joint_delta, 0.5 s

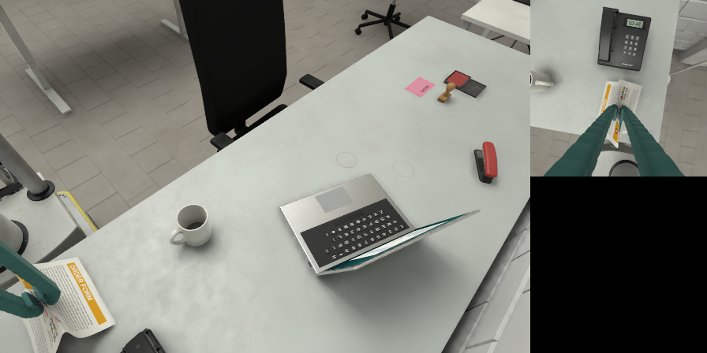R joints -15 -4 128 0 56 12, 499 120 862, 1 0 -100, 5 -100 0, 6. Torso joints 185. Camera 943 306 1535, -41 45 -79, 70 71 4

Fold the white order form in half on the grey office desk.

R500480444500580500502
